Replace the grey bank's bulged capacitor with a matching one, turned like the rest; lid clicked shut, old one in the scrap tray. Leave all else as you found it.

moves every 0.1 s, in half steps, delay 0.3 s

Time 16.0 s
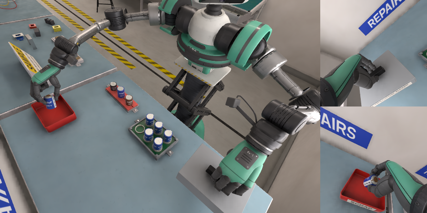C548 R403632368500595470425480437026t515526624i525566625m507568626r490543556l478542551e455590476 L555613290501600499572500569009t516466623i521441626m504442626r488442622l472446609e642593344

R498518500t504531488i496484494m499484493 Lt498475489i499520491m500510495r500502500
R498532500t503527491i497486495m499486494 Lt498478491i497518492m500509495
R496540499498500500500t502525492i498487496m499487495 Lt499478492i495513494m500507496
R498540500t502522493i499488496m499488495 Lt500479493i497511496
R498534500t501517496i499491498m499491497 Lt501480494m501506498
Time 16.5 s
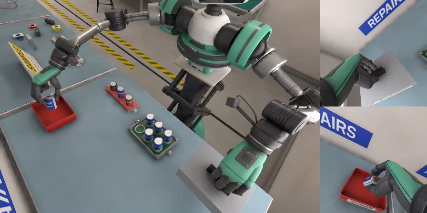C548 R403634367500595470425480437027t516525624i524567626m507568626r490543556l478542551e455591475 L555613290501600499572500569010t515468624i525444625m504442626r488441622l472446609e642593344

R500524500t500506499i499497499m500497499 Lt501481494i499511496m501505498
R500518500t500500499i500501500m501501500 Lt501482494
R500508500t500500499i500502500m501502500 Li499510496r500503499
Rt500499500i500502500m500502500 Lm500505498
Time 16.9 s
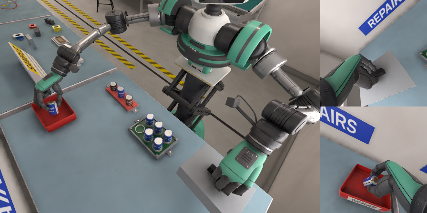C548 R402643367500595469425480437028t516524624i524567625m506567625r490543556l478542551e456595474 L555613290501600499572500569011t513469624i522444625m504442625r488441623l472446609e642593344

Rt500499500i500502500m500502500
Rt500495500i500505500m500505500r500499501l500499501 Lt502483495
R500488502t500492500i500509500m500509500r500499502l500500503
R500472502t499494500i500507500m500507500r500498506l500499504
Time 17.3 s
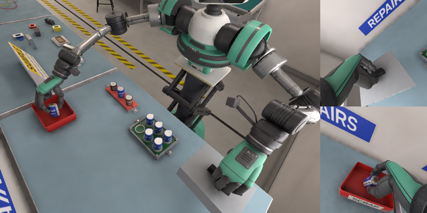C548 R403645367500595469425480437032t516522624i524569625m507570626r490543556l478542551e456595474 L555613290501600499572500569011t513469624i521443625m505442625r488441623l472446609e642593344

R503446503r500499504l501497504
R511430505502498500500r500497504l501498504
R537434518506488501500r500498503l501499504
R564452533509476504500t500501500r500499503 Lt502482494i499510496m500504498
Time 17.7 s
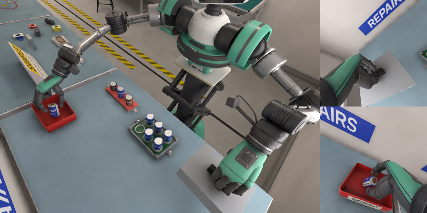C548 R402642367500595469425480437046t516516624i524577625m507577626r490542558l478541554e455594474 L555613289501600499572500569011t514469624i521443625m504442625r488442622l472446609e642593344

R584474542511468505500e494478563
R593490546511466505500r500501502
R595498547512466503500
R598500545514466503500
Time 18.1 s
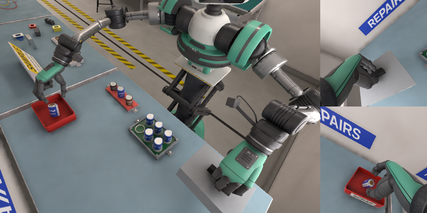C548 R410630370501596473430481431048t515515624i524578625m507578626r490539563l479539559e454589481 L555613289501600500572500569011t514469624i521443625m504442625r488442622l472446609e642593344

R598498545514464503500r500500501
R598498545513464505500
R598498545513464505500
R597498547514466503500 Lt503483494
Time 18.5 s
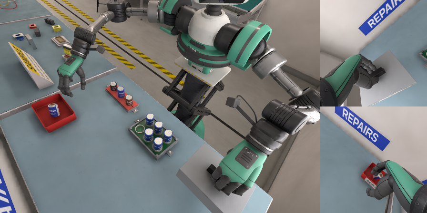C548 R429628380503598481449485415047t515516624i524578625m507578626r490540565l479539559e454587493 L555613290501600500572500569011t514468624i521443626m504442625r488442622l472446609e642594344

R597498547514466503500
R594500544512466503500
R583506538512468503500
R568512532510474502500
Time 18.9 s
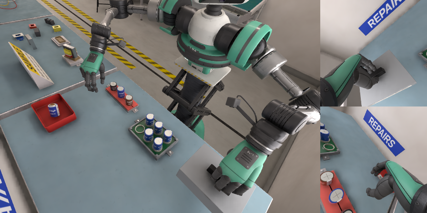C548 R449628390502600491472492404047t515516624i524578625m507578626r490540566l479539559e456585502 L555613290501600499572500569011t515468624i521443626m504442625r488442622l472446609e642594344

R545518520506484501500
R522522510
R507516504
hold
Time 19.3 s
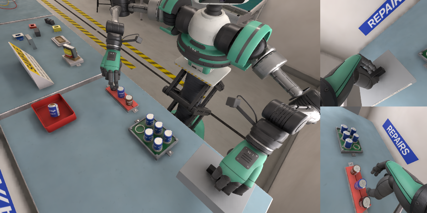C548 R468629398500600499495499400047t515516624i524578625m507578626r490540566l479539559e457584507 L555613290501600499572500569011t516468624i521442626m504442625r488443622l472446609e642594344

hold
hold
R498510500
R496522499e500500500
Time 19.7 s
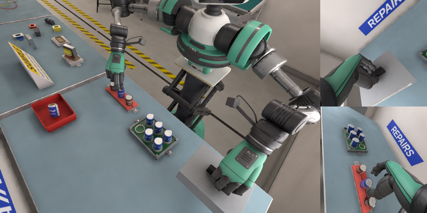C548 R470632399500600499497499400047t515516624i524578625m507578626r490540566l479539559e457585507 L555613290501600499572500569011t516468624i521442626m504442625r488443622l472446609e642594344

R496536499500498500500e500504500
R496540499t500502500i500497500m500497500e500506498
R498540500t500505500i500495500m500494500
R500528500i500495500
R502516500t500504500i500495500m500494500
